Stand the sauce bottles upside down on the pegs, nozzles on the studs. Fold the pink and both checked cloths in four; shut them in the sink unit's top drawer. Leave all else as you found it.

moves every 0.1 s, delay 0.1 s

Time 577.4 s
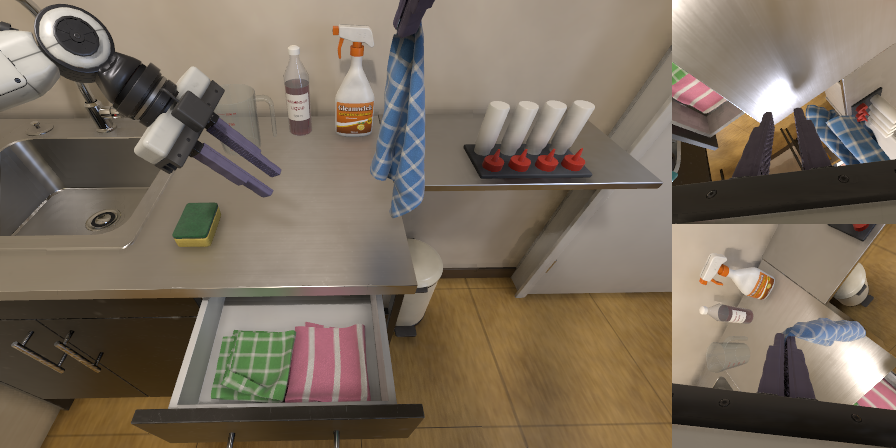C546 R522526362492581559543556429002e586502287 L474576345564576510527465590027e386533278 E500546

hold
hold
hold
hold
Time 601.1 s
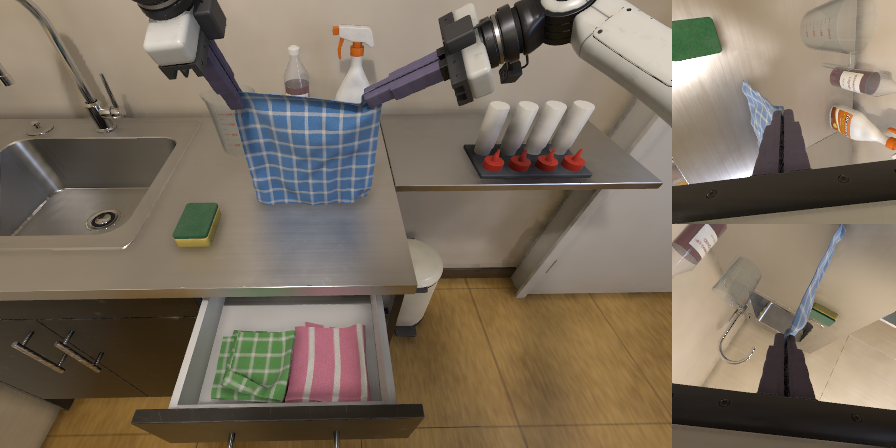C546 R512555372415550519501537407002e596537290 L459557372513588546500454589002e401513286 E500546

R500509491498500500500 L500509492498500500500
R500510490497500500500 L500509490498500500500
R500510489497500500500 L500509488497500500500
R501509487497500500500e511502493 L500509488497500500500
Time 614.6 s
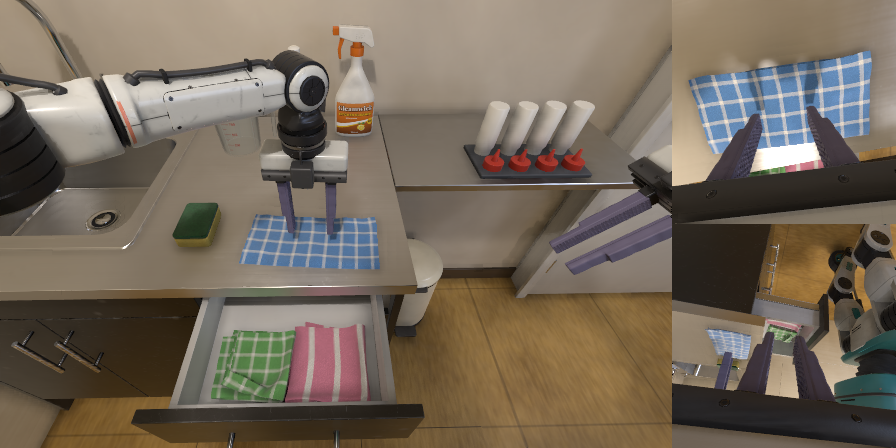C546 R579586315430571493510499400027e634540245 L488605347500600500600500495060e430532299 E500546

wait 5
L500502500
L500505500e501498500
Re500498501 L499508500
L499510501501500500500
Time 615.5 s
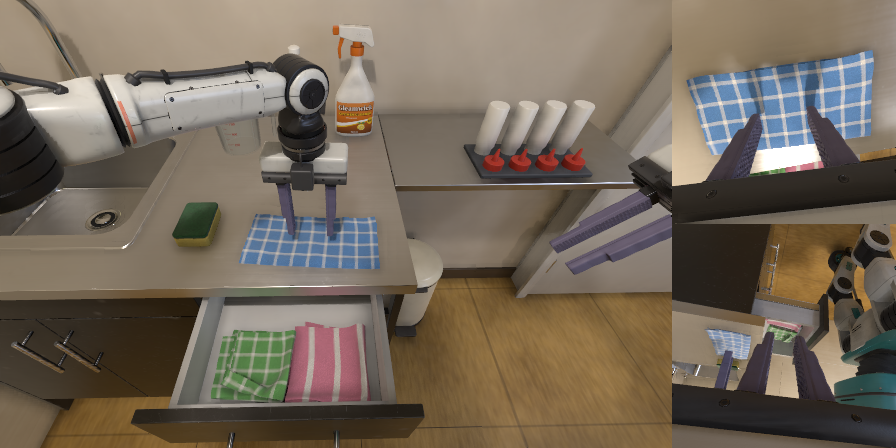C546 R579586315430571492510499401027e634540245 L488607347500600500600500495060e430531299 E500546

L499513500
L500512500
L500509500
L500506500
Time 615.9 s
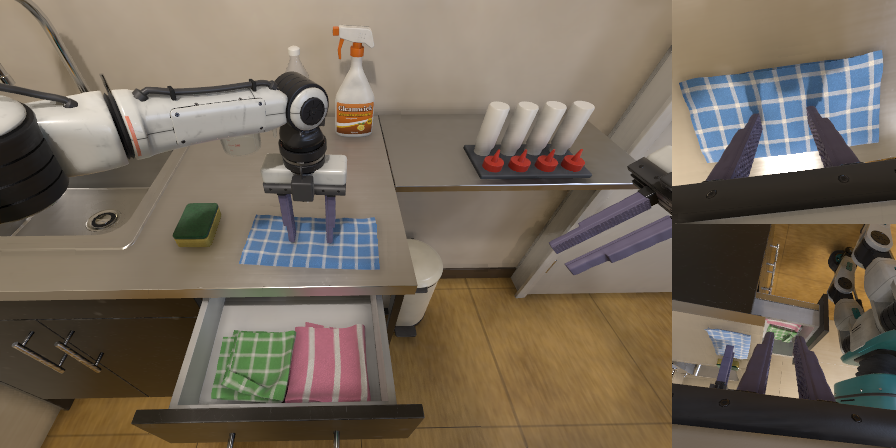C546 R579586315430571493510499400027e634540245 L487612347500600500600500495060e430534299 E500546

hold
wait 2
L500501500
hold
L500502500
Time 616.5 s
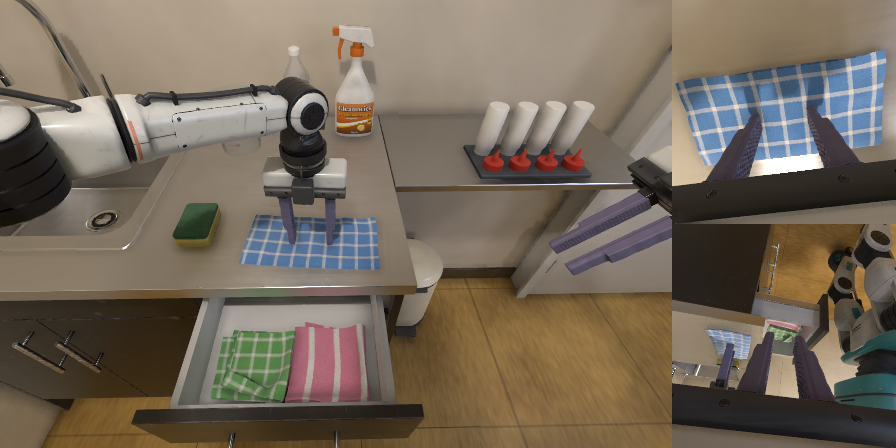C546 R579586315430571493510499400027e634540245 L487613347500600500600500495060e430535299 E500546

L500502500
L500502500
L500502500
L500503500
hold
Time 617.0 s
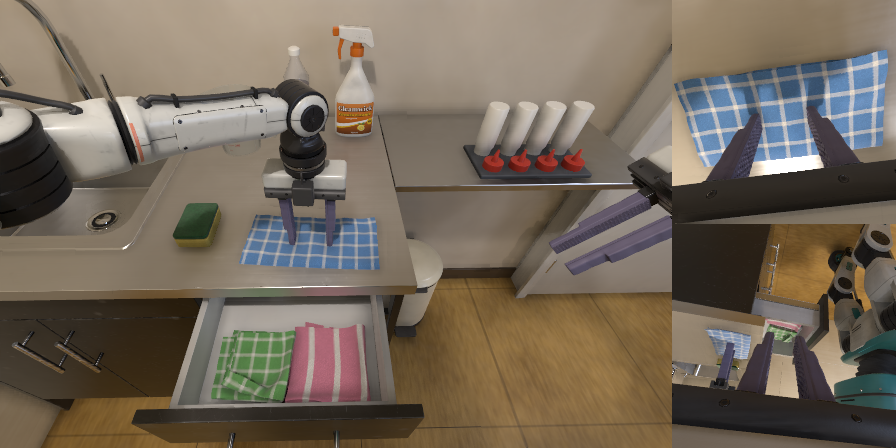C546 R579586315430571493510499400027e634540245 L487613347500600501600500495061e430535299 E500546

hold
hold
L500504500500500500497
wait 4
L500503500
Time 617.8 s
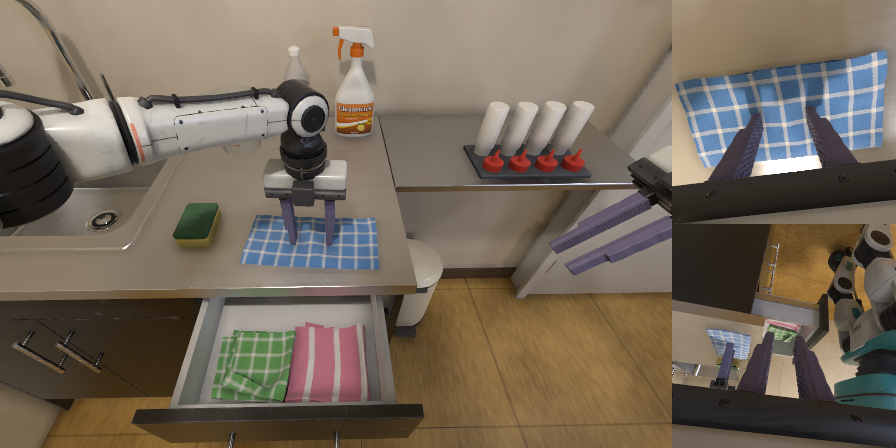C546 R579586315430571493510499400027e634540245 L487613347500600501600500495058e430535299 E500546

L500503500500500500496
hold
L499504500500500500497
hold
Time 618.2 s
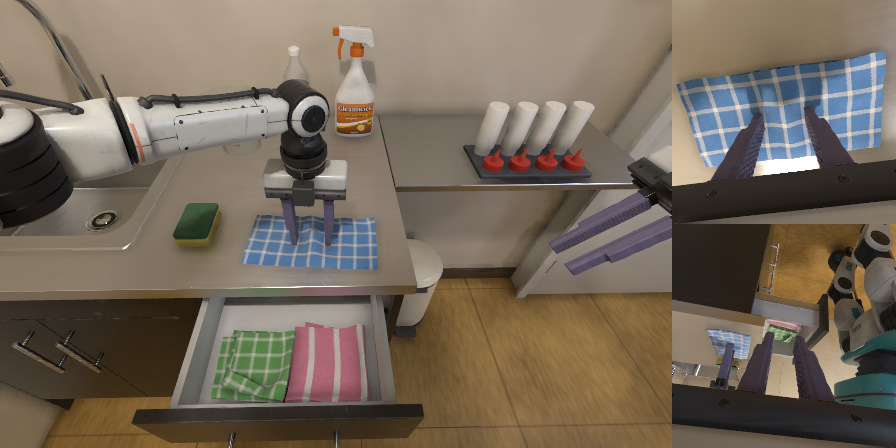C546 R579586315430571493510499400027e634540245 L487613347500600501600500495051e430535299 E500546

L499504500499500500497
hold
L500504500
hold
L500504500500500500496
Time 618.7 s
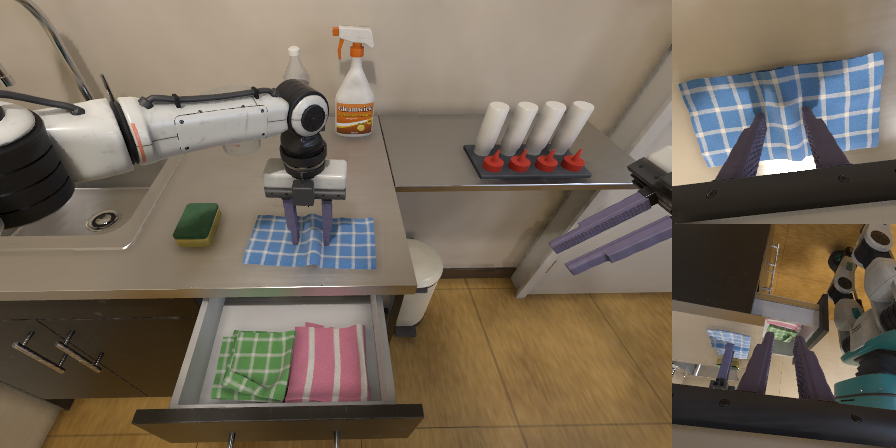C546 R579586315430571493510500400027e634540245 L487613347500600500600500495048e430535299 E500546

hold
hold
hold
L499504500500500500495
hold
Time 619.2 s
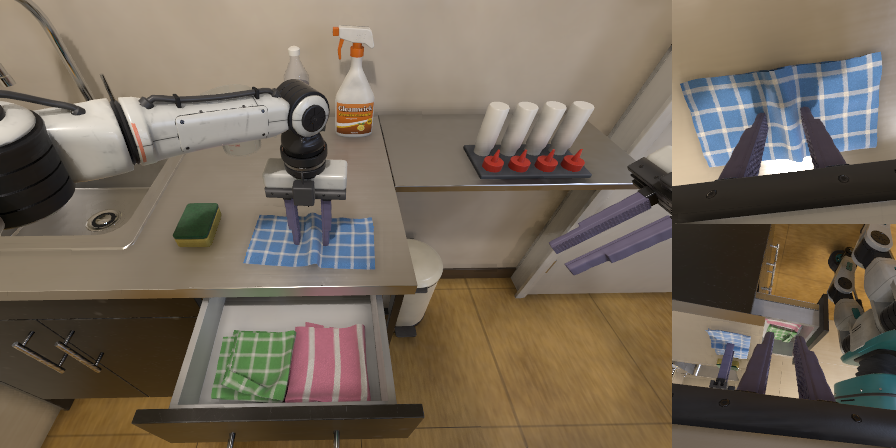C546 R579586315430571493510500400027e634540245 L488613347500600501600500495040e430535299 E500546

hold
hold
L499504500500500500496
hold
hold
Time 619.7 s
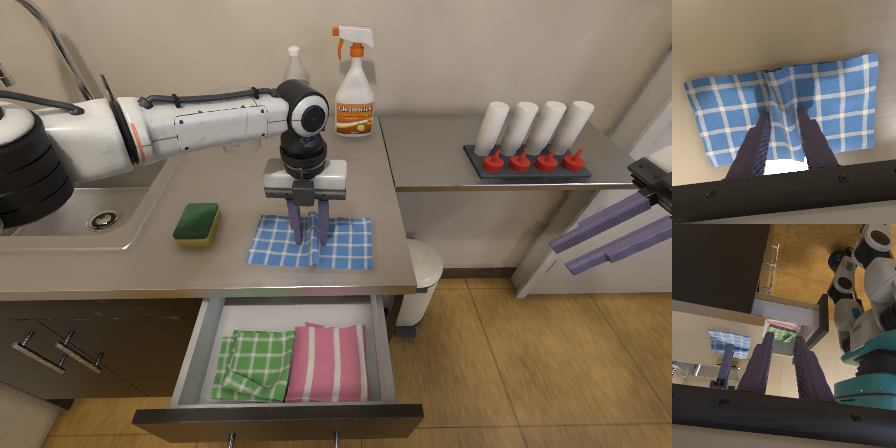C546 R579586315430571493510500400027e634540245 L487613347500600501600500495036e430535299 E500546

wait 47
L500504500500500500495
hold
hold
hold
hold
hold
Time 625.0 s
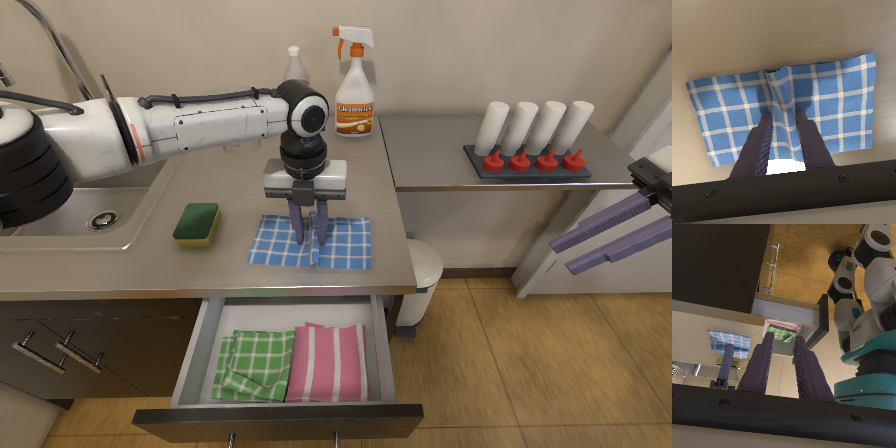C546 R579586315430571493510500400027e634540245 L487613347500600501600500495031e430535299 E500546

L499503500499500500495
hold
L500504500
hold
L500504500500500500496
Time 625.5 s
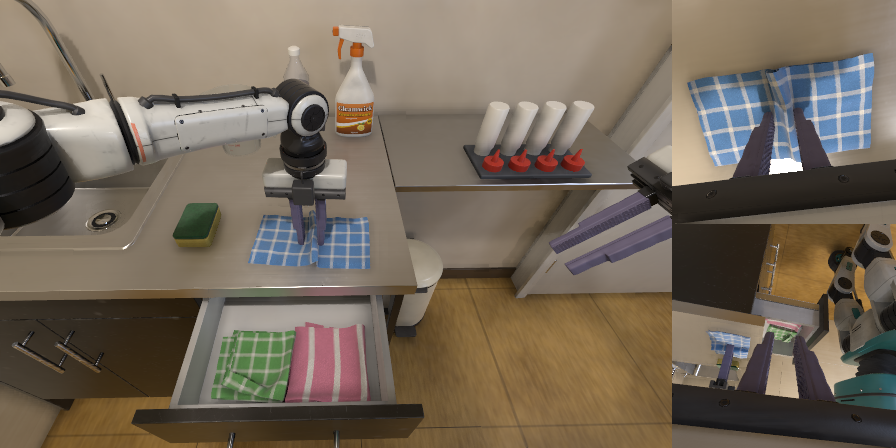C546 R579586315430571493510500400027e634540245 L487613347500600500600500495027e430535299 E500546

hold
L499504500500500500497
hold
L499504500500500501497
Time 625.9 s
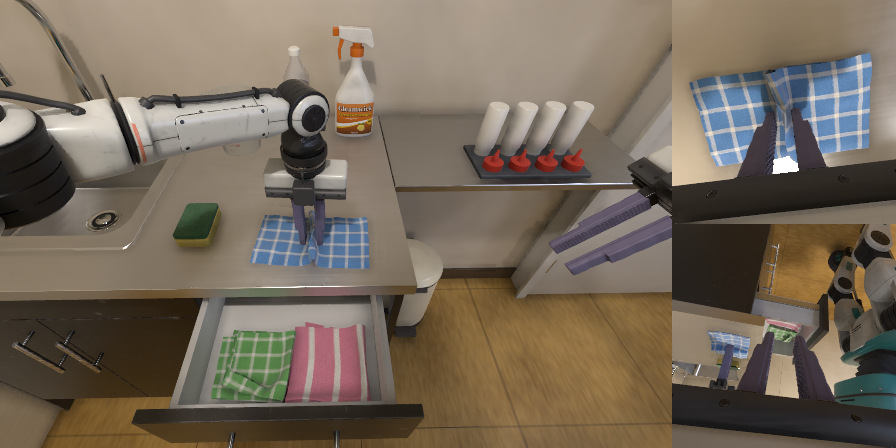C546 R579586315430571493510500400027e634540245 L488613347500600501600500495021e430535299 E500546

hold
L499504500500500500497
hold
L499504500499500500497
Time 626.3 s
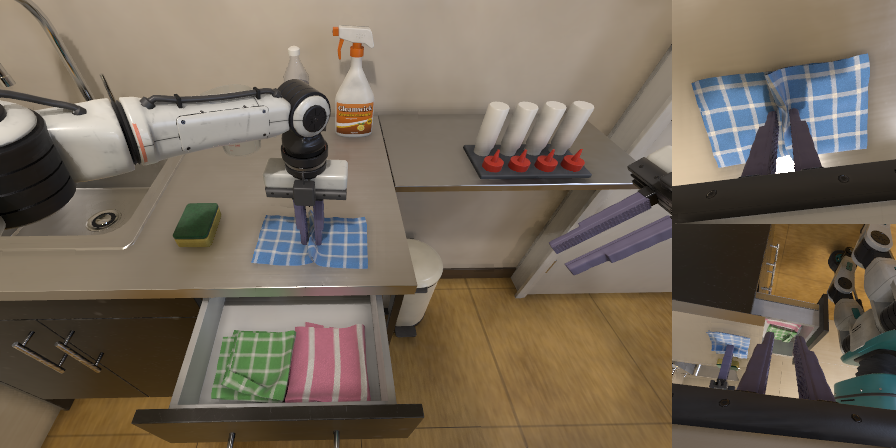C546 R579586315430571493510499400027e634540245 L488613347500600501600500495016e430535299 E500546

hold
hold
hold
L499504500500500500495
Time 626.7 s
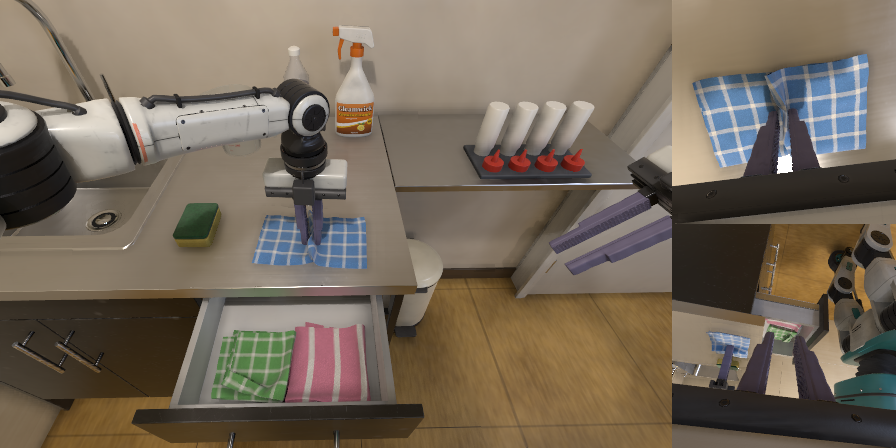C546 R579586315430571493510499400027e634540245 L488613347500600500600500495013e431535299 E500546

hold
L499505500500500500497
hold
hold
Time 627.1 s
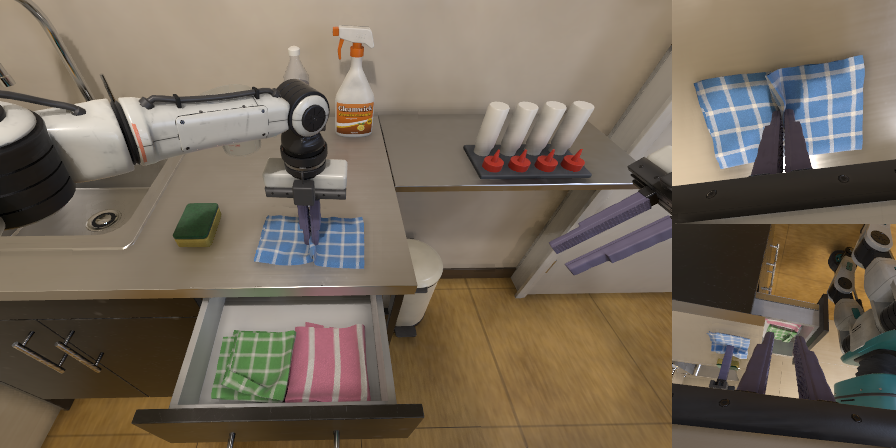C546 R579586315430571493510500400027e634540245 L488613347500600501600500495004e430535299 E500546

hold
L499505500500500501497
hold
hold
hold
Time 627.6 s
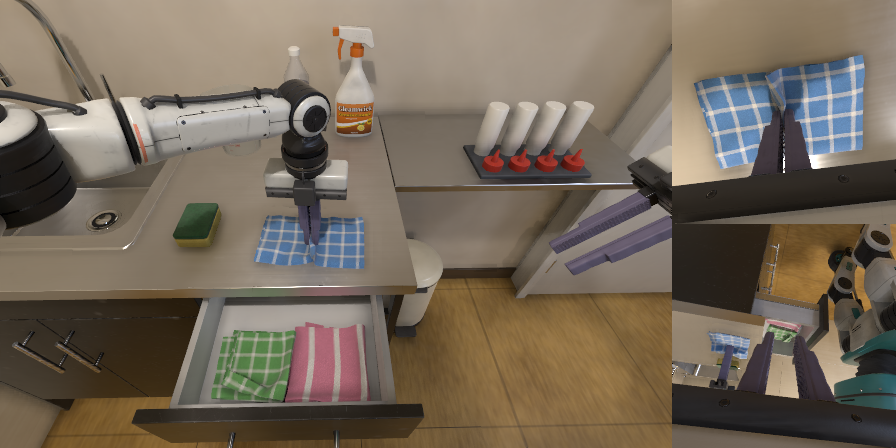C546 R579586315430571493510500400027e634540245 L488613347500600501600500495004e431535300 E500546

L499503500
L499501500499499500500
L499497500
L499492499
L499488500
L500486500
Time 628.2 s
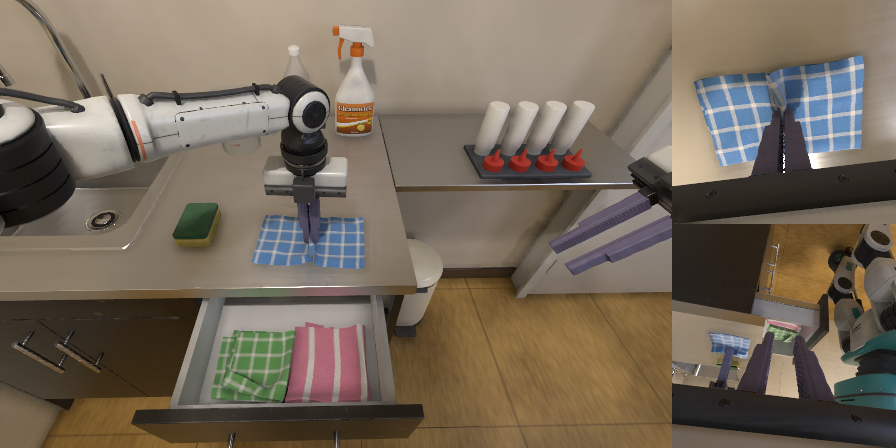C546 R579586315430571493510499400027e634540245 L487610347500600500600500496003e430534299 E500546

L500486500
L500487500
L500487500
L500486500499500499500
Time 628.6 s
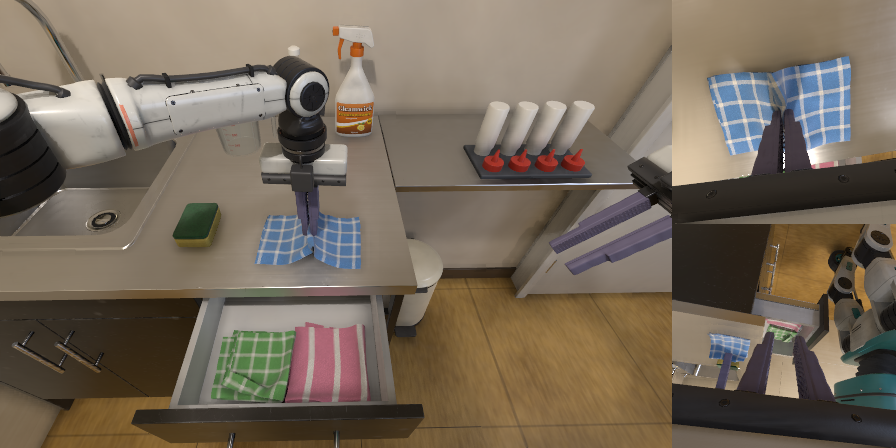C546 R579586315430571493510499400027e634540245 L487605347500600500600500496003e430531299 E500546

L500486500
L500487500
L500488500
L500489500
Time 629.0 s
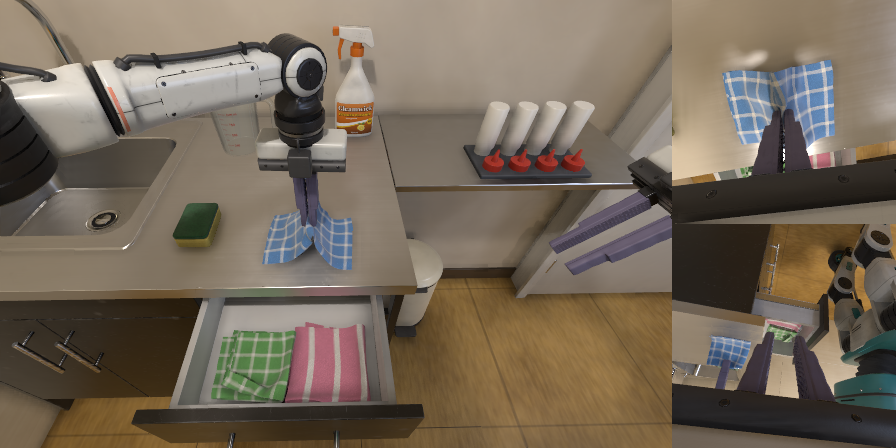C546 R579586315430571493510499400027e634540245 L487598347500600499600500496003e430529299 E500546

L500492500
L500496500
hold
hold
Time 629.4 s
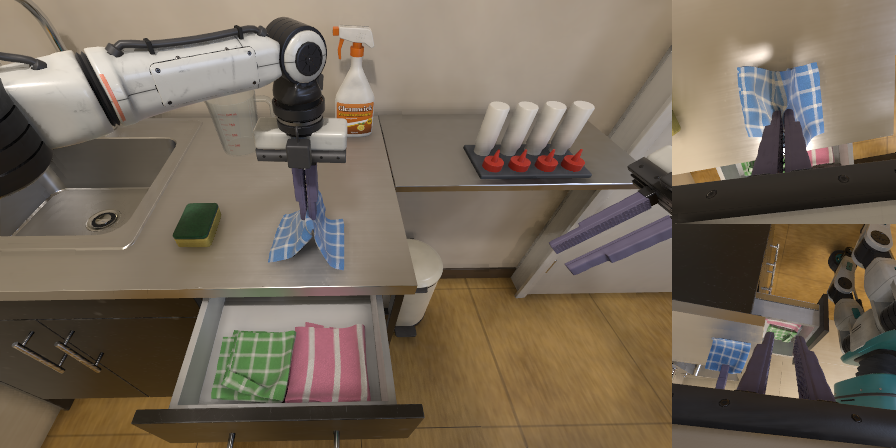C546 R579586315430571493510499400027e634540245 L487596347500600499600500496003e430528299 E500546

hold
L501499499
L501497499
L502494499
L503491499
L503488498e502491499
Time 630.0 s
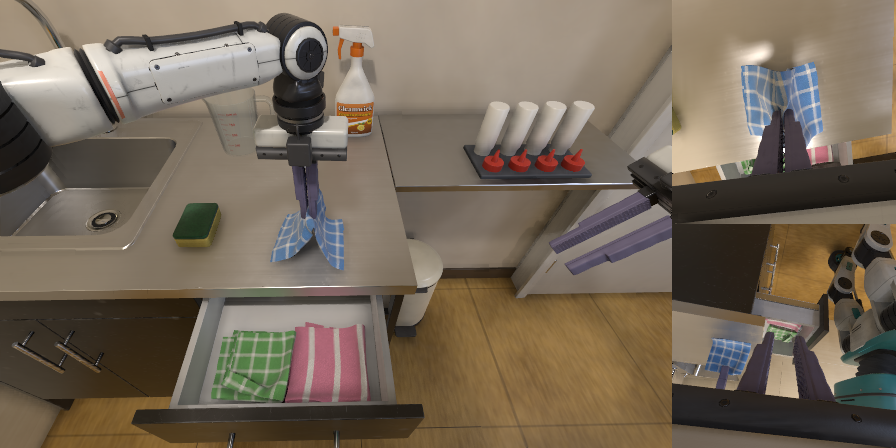C546 R579586315430571493510499400027e634540245 L488594347500600499600500495003e430527299 E500546

L504486498e503490499
L505485498e504491499
L505484497
L506484496
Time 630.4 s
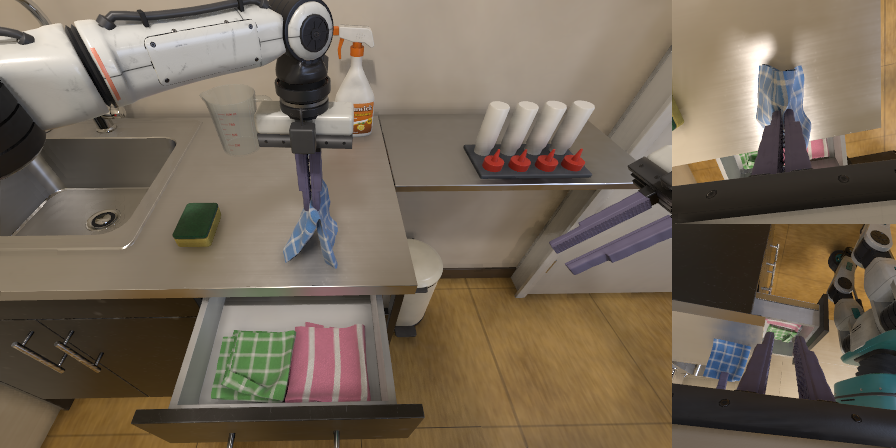C546 R579586315430571493510499400027e634540245 L490588346500600500600500496003e432522298 E500546

L508485494
L510488492
L512491489
L515494487
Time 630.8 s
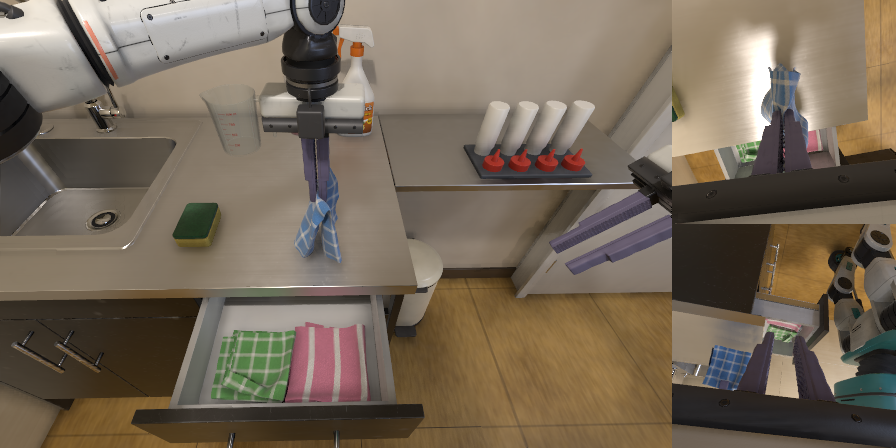C546 R579586315430571493510499400027e634540245 L494582343500600500600500496003e434520298 E500546

L518497484
L520499482
L520499482
L520500482e510495499
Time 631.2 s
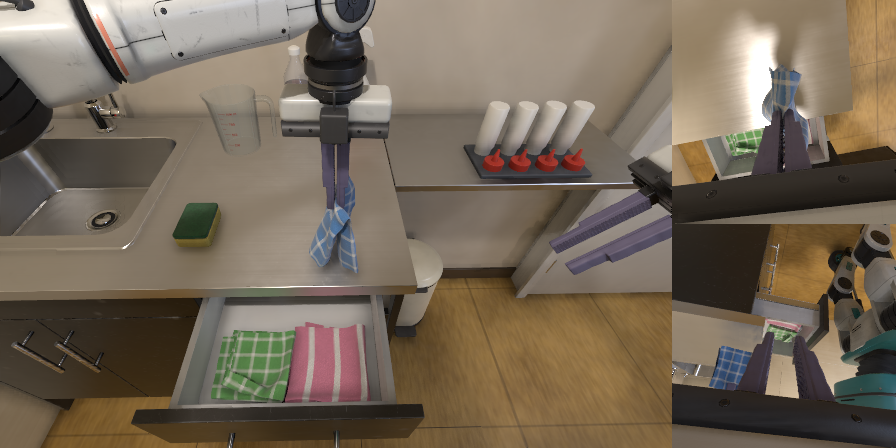C546 R579586315430571493510499400027e634540245 L502581335500600500600500496003e437519298 E500546

L521500481
L521500481
L521500481
L520500481
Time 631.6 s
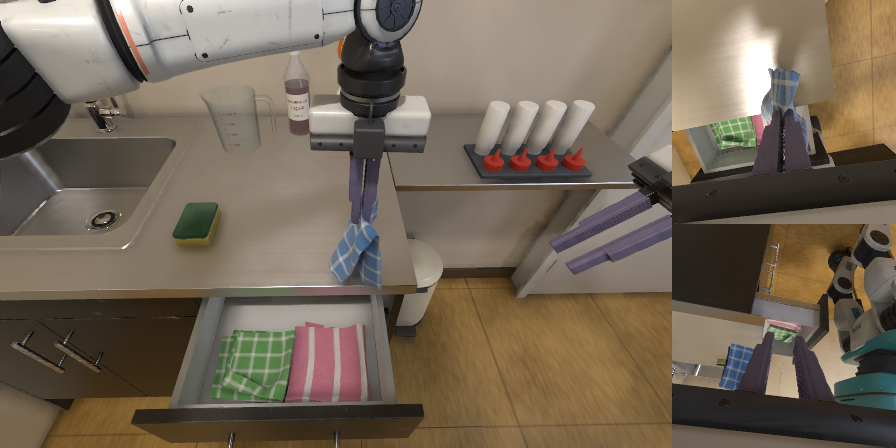C546 R579586315430571493510499400027e634540245 L512580326500600500600500496003e443517298 E500546

L520501481
L520502482
L519504483500500499500
L517506484500500498500
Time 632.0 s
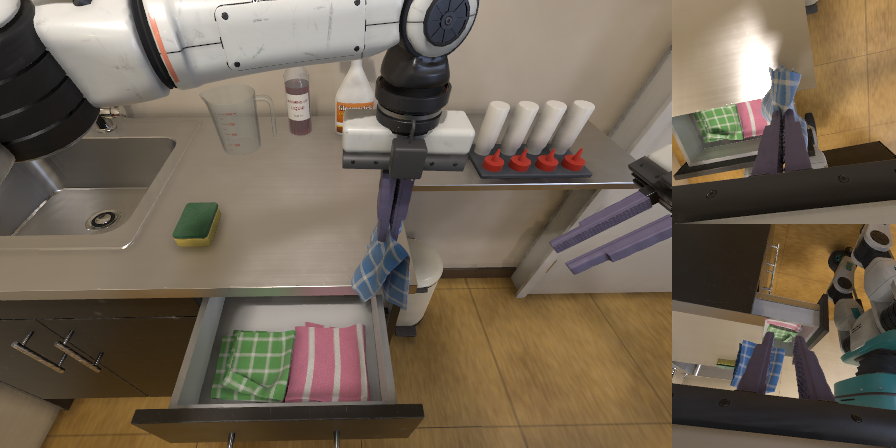C546 R579586315430571493510499400027e634540245 L520581319500600500600500496003e448517297 E500546

L516507484500500497500
L515509484500501496500e503500500
L514511485500501496500e503503501
L513511486500500496500e502505501
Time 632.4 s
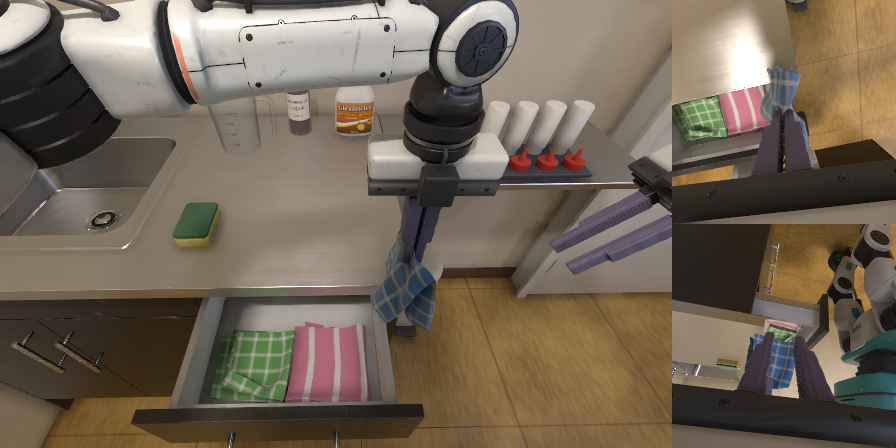C546 R579586315430571493510499400027e634540245 L527585312505600500600495495003e450519297 E500546

L513512486500500496500
L513512487500500496500
L513512487500500497500
L512512488500500497500
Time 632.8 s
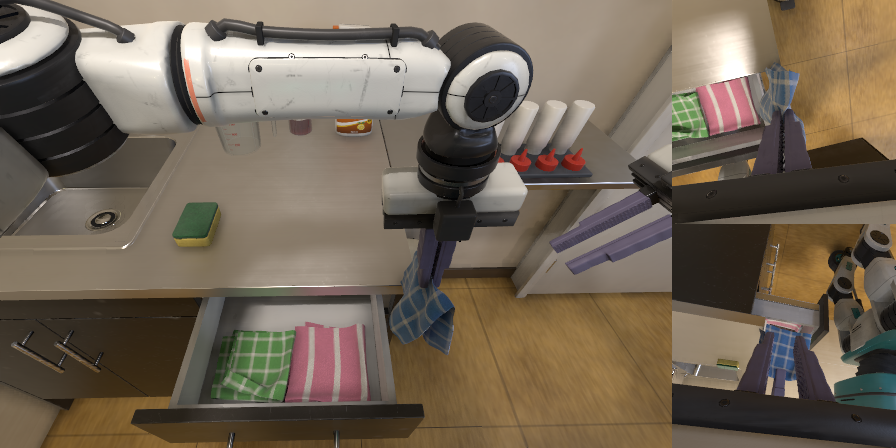C546 R579586315430571493510499400027e634540245 L532590306510599500599490495003e451521298 E500546

L510512490500500497500
L507513493
L505515495500500498500
L504515497
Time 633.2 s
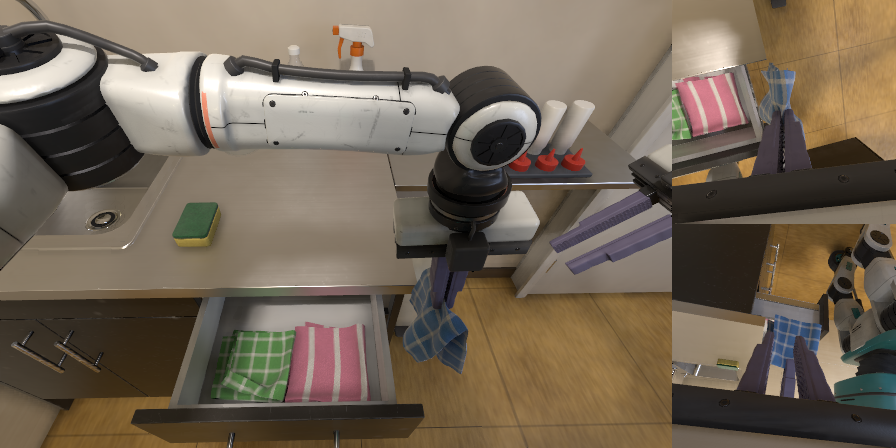C546 R579586315430571493510499400027e634540245 L536596302513599500599487495003e453525298 E500546

L502515499
L501516499
L501516500
L501515500
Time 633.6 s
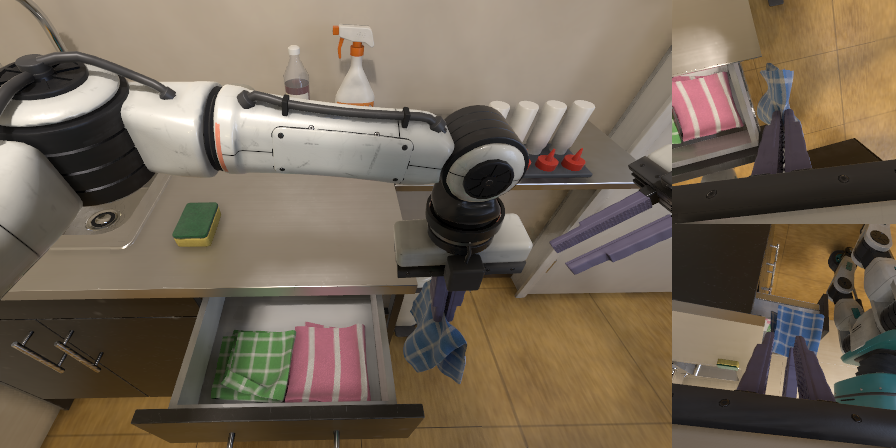C546 R579586315430571493510499400027e634540245 L537603301514599500599486495003e453529298 E500546

L501513500
L500511500
L500509500e501502500
L500505500e501500500
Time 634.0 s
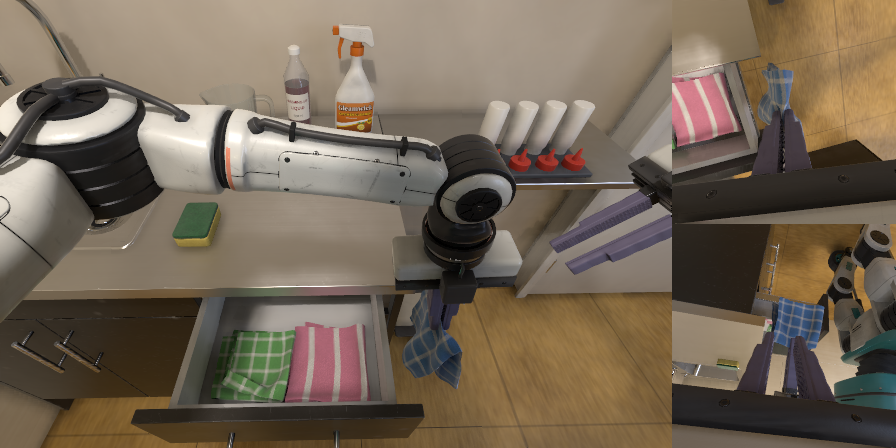C546 R579586315430571493510499400027e634540245 L537609301514599500599486495003e454532298 E500546

L501502500e501501500
L500502500e501501500
L500501500e500500500
Le501499500
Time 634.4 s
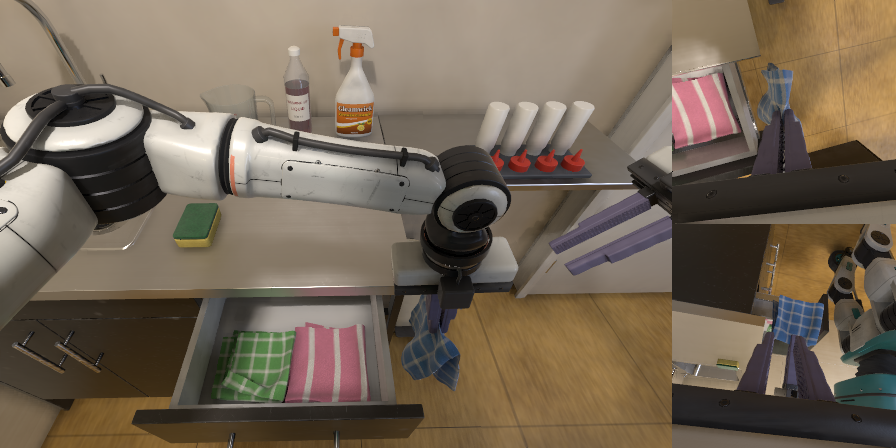C546 R579586315430571493510499400027e634540245 L538610301514599500599486495003e454532298 E500546

hold
hold
hold
hold
